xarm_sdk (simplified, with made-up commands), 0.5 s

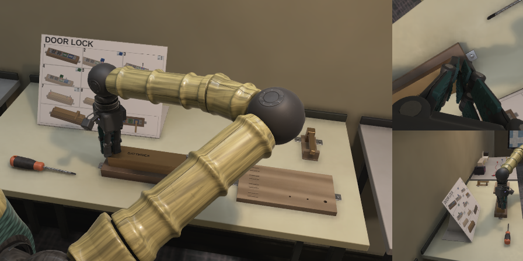R 598 -67 85, -1 0 -100, 64 77 -1, 7. Base. Camera -261 -536 910, 76 19 -62, 28 -96 5
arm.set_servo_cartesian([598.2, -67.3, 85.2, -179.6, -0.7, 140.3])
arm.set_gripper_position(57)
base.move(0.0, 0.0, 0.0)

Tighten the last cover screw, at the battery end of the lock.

arm.set_servo_cartesian([608.9, -63.0, 84.9, -180.0, -1.0, 81.2])
arm.set_gripper_position(0)
